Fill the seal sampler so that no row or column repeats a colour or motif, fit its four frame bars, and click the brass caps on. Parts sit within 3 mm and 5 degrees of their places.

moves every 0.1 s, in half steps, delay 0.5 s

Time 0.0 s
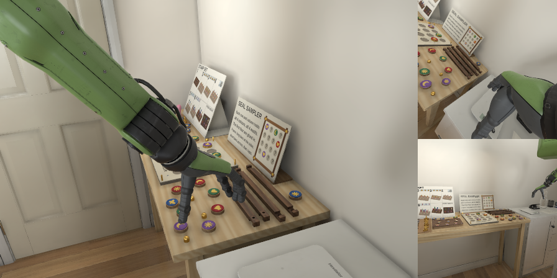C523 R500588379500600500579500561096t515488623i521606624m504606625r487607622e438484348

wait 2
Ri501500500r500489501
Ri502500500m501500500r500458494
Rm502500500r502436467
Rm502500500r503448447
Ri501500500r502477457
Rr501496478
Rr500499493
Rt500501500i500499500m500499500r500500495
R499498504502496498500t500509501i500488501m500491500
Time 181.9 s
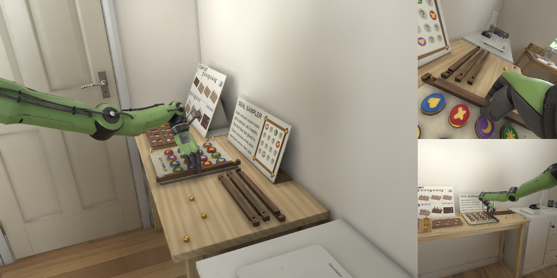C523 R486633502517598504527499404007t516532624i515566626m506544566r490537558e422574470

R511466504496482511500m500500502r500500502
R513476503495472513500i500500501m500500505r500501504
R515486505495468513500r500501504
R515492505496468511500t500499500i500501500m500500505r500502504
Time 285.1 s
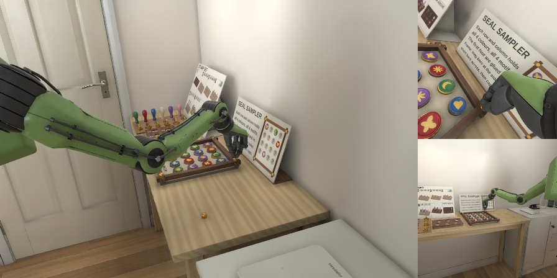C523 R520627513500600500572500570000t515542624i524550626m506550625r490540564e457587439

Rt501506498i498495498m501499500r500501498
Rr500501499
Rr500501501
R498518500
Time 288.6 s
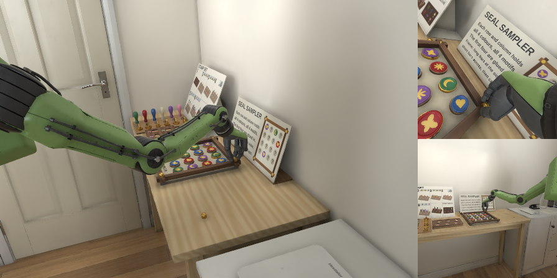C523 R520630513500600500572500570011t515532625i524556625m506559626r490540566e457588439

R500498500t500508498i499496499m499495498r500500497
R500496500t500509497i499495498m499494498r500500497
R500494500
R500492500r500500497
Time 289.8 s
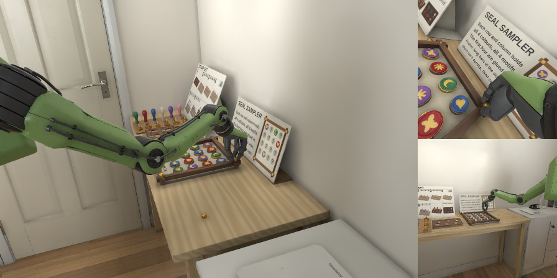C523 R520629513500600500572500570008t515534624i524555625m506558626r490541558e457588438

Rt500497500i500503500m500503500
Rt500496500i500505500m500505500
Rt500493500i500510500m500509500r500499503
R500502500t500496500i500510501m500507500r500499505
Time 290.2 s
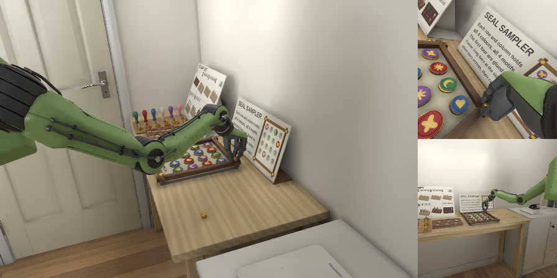C523 R520629513500600500572500570008t515533624i524555625m506558626r490541557e457588438

Rt500497500r500499506
Rr500500505
hold
R496500493r500500502
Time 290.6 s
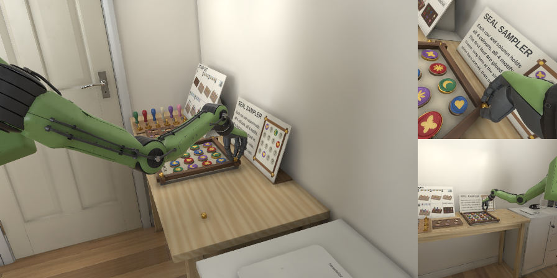C523 R520629513500600500572500570018t515529624i524560625m506563625r490541558e457588439

R492498481500502500500
R487498466500504500500
R480496451500506500500
R475500436498510500500i499497499
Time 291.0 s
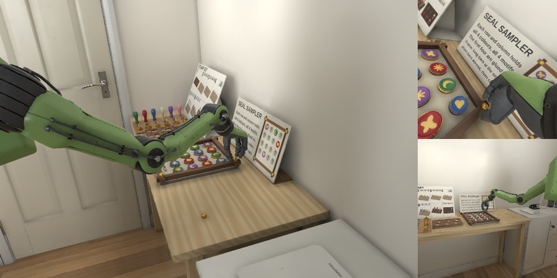C523 R520629513500600500572500570027t515526624i524567626m506568626r490540565e457588439

R469504419498512502500i497489498
R465508407496514503500i496483497
R467496411498516502500i499496499
R464496412498518502500i500501500
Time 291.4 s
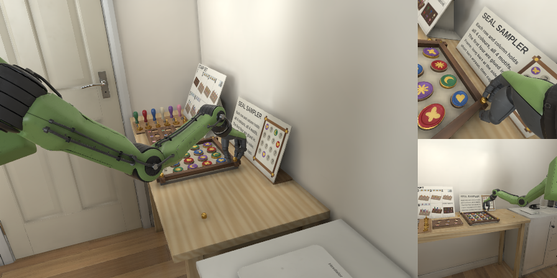C523 R518627507501600501573498568032t515526624i526577627m506568626r490540566e455594433

R463496410498518502500
R465494407498518500500
R465494409498520500500
R463496410498522502500
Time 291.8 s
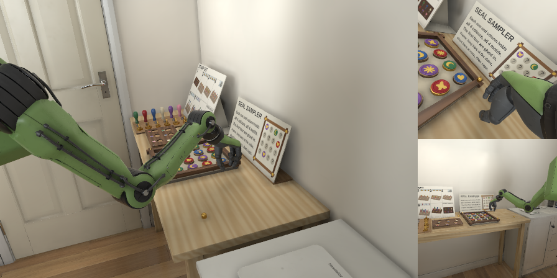C523 R511627488500600501580499560026t515525624i523565624m506568626r490540566e449605418

R463496408498524502500
R465494409498524500500
R466494413498524500500
R470496422498524500500
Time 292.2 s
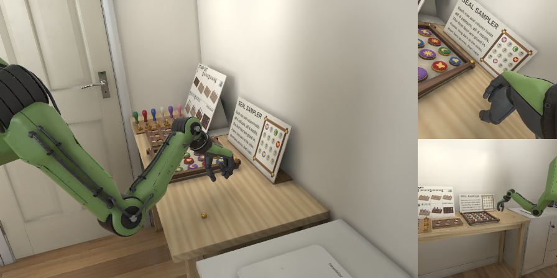C523 R503626468500600501588499548027t515526624i523568625m506568626r490540566e446611401

R477498437498520500500
R486502460498512500500
R492510483
R498514498
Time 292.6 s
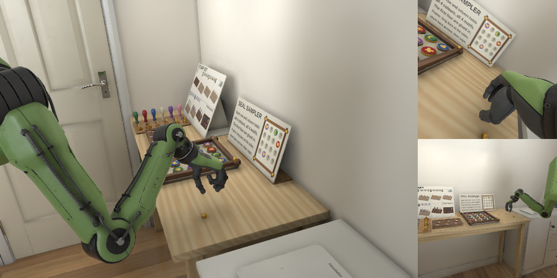C523 R496625449500600501595499532027t515526624i523568625m506568626r490540566e443612382

R500512502500498500500
R500508502
R500504500
R500502500
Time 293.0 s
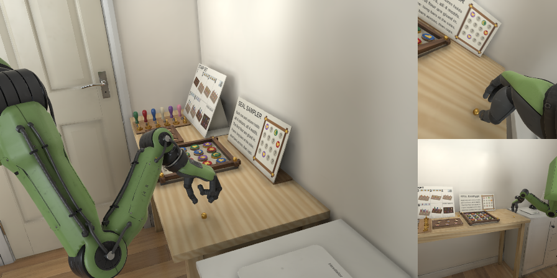C523 R492625439500600500597500522027t515526624i523568625m506568626r490540566e443610372

hold
hold
R500522500500496500500
R500544500500492500500
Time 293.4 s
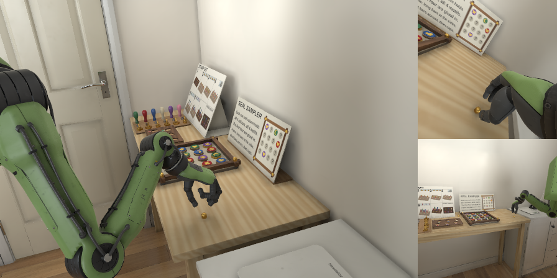C523 R492627440500600500597500523027t515526624i523568625m506568626r490540566e442610371

R500548500500490500500
R500540502500490500500
R500524500
R500508500
hold
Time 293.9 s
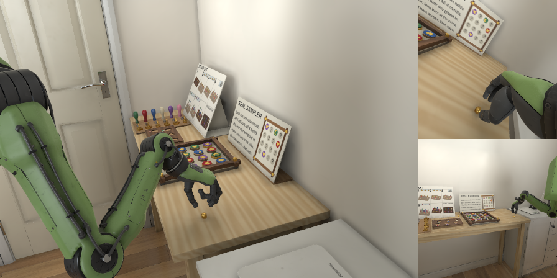C523 R492631440500600500597500525027t515526624i523568625m506568626r490540566e440611370

hold
Rt500504500i500497500m500495500
hold
Rm500495500
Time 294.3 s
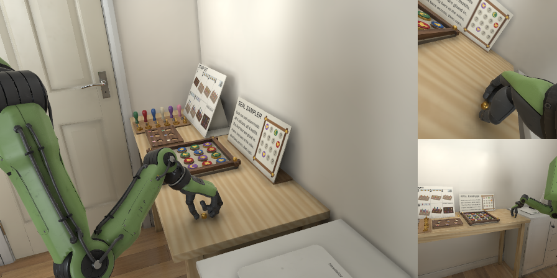C523 R492637440500600500595500530027t515526624i523568625m506568625r490540566e438611368

Rt500505500i500497501m500495500
Ri500497501m500495500
Rt501505500i500496500m500495500
Rt501506500i500494500m500495500
Rt500506500i500494500m500495500
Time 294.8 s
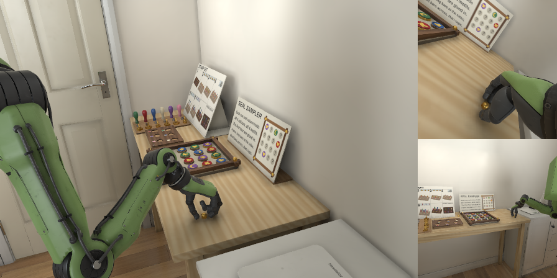C523 R492637440500600500595500530022t515527624i523565625m506564625r490540566e437611368

Rt500506500i500494500m500494500
Rt500501499i500493499m500500499
Ri500493499
Rt501509498i500498499m500496498
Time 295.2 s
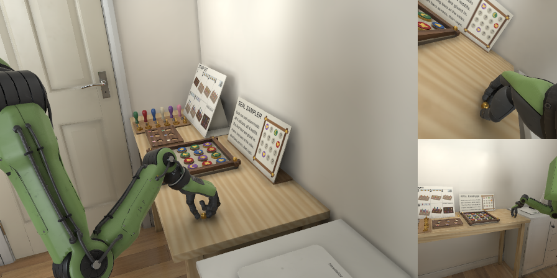C523 R492637440500600500595500530015t515530625i523562626m506558626r490540566e437611368

Rt502515497i499498499m500493498r500500498
Rt502521494i498496497m499491497r500500497
R504492497500502500500i498494497
R504470497500508500500t502518494i499493497r500500497
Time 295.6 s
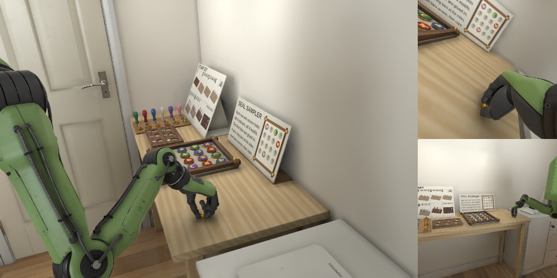C523 R492637440500600500595500530010t514530625i524555626m506556626r490540566e437611368

R512448498500514500500t501517495m500491496r500500497
R524438499500520500500
R535450499500524500500i498492497m500490495r500500497
R540474498500520500500
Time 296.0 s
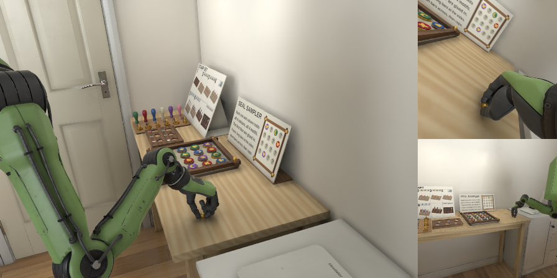C523 R492637440500600500595500530007t515533625i523555625m506555626r490540564e438611368

R532494496500514500500r500501497
R516498497
hold
Rr500501499
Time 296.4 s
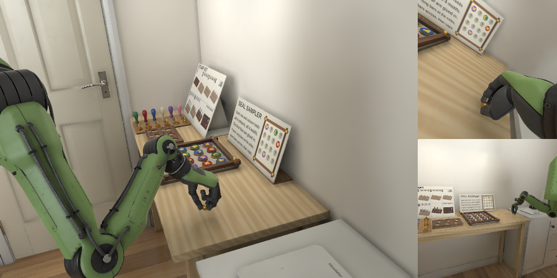C523 R496626440500600501598500518007t515534625i525555625m506556626r490540560e446609374

hold
B500500503
Rr499501499 B502500510
B504500521
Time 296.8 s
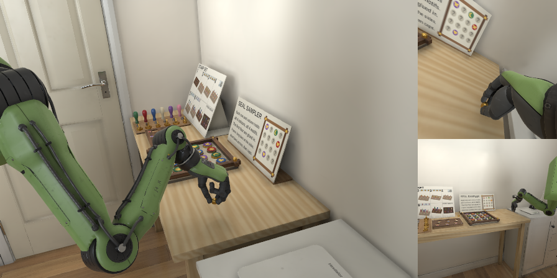C523 R501625439500600501600500510007t515533625i524555625m506556626r490541557e449608375

B506500531
B508500541
R498500502 B509500550
B510501558
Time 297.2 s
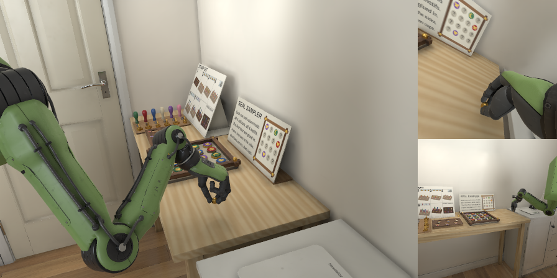C523 R501625441500600501599500511007t515533625i524555625m506556626r490542556e449608376

B512501566
R500500502 B513501570
B513501573
B514501576
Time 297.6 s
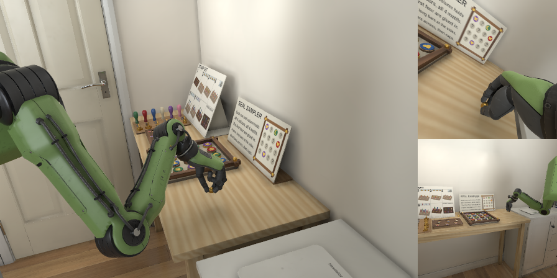C523 R497625460500600501597500523007t515533625i524555625m506556626r489543556e454608389

B514501578
Rt500516495i498493498m499489494 B514501577
R498500500 B513501575
B513501571
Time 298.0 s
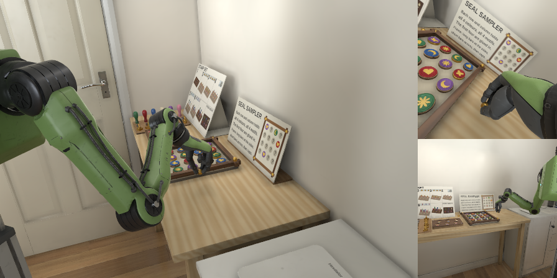C523 R486625491500600500590500543007t515533625i524555625m506556626r489543556e458608413

B512501566
B510501559
B509501551
B507501543
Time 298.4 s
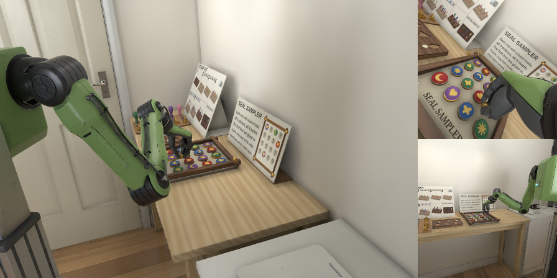C523 R465625522500600500577500563007t515533625i524555626m506555626r489543556e457608439

B506501533
R502500498 B504501522
B502501511
hold
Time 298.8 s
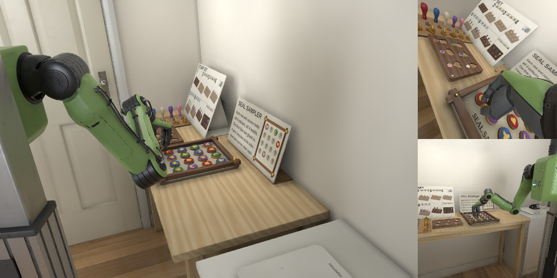C523 R444625542500600500564500577007t515533625i524555626m506555625r489543556e452608459

hold
hold
hold
R500496500 B500500500
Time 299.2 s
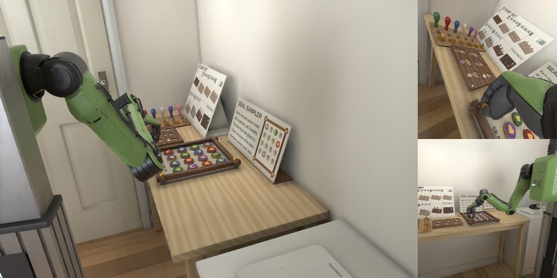C523 R436625549500600500559500581007t515533625i524555626m506555625r489543556e449608466

R500492500
hold
R500502500
R500504500
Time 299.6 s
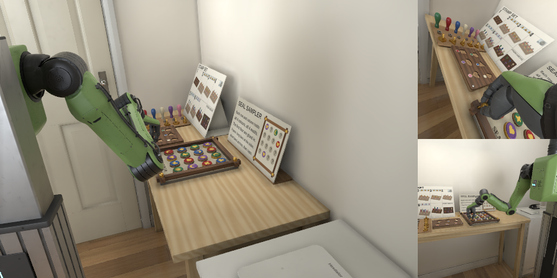C523 R436625548500600500559500581007t515533625i524555626m506555625r489543556e449608466

R500504500t499516495
hold
hold
hold
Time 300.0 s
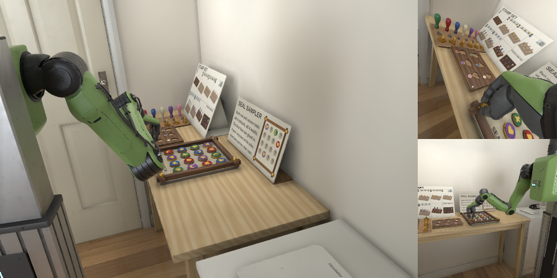C523 R436624548500600500559500581007t515533625i524555626m506555625r489543556e449608467

R495508503500496500500
R491514508500492500500
R495514505500494500500
R498510502500496500500
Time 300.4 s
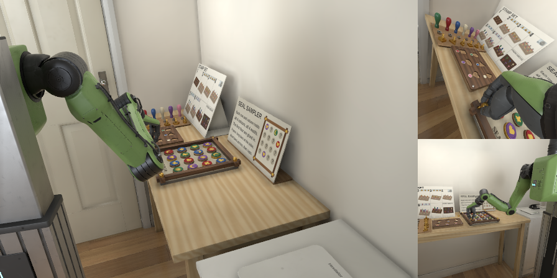C523 R436625548500600500559500581007t515533625i524555626m506555625r489543556e449608467

R500508500
R500508498500498500500
R498508498500498500500
R498508500
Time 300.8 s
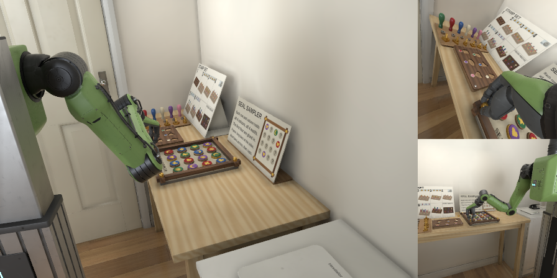C523 R435627549500600500556500583007t515533625i524555626m506555625r489543556e448609466

hold
hold
hold
R500500500t499508498i499497499m500494498
